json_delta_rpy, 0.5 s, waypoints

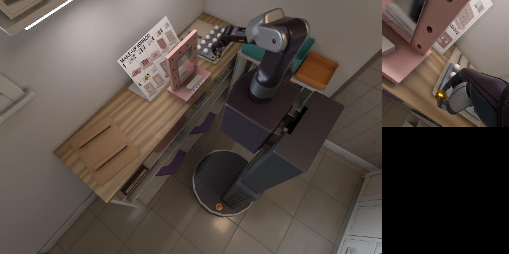R 470 -443 911, -19 -11 -97, 98 -5 -19, 9, tips 11 25 104, 13 56 105, 5 37 53, -9 36 47, -18 35 43. Base. Camera -18 352 1817, 30 -31 -90, -77 -64 -4

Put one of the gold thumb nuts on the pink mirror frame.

{"arm": {"position": {"x": 11.2, "y": 56.6, "z": 35.7}, "rotation": {"roll": -15.0, "pitch": 25.9, "yaw": 58.0}, "grip": 0.00, "thumb": {"thumb_x": 4.5, "thumb_y": 25.6, "thumb_z": -10.7}, "index": {"index_x": 4.0, "index_y": -27.1, "index_z": -12.1}, "middle": {"middle_x": 0.0, "middle_y": -0.5, "middle_z": 0.7}, "ring": {"ring_x": -0.2, "ring_y": 0.2, "ring_z": -0.3}, "little": {"little_x": 0.4, "little_y": 0.0, "little_z": 0.1}}, "base": {"forward": 0.0, "left": -0.1, "turn_left": 0.0}}
